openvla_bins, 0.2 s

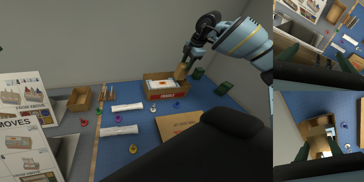R 285 -150 534, -2 60 80, 8 80 -59, 52. L -379 -83 188, 0 69 72, 90 -31 30, 110. Base. Head -26 46. Camera 504, 0 -70 -72

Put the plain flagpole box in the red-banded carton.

141 118 137 130 124 122 109 128 128 128 128 128 128 255 128 128 128 128 128
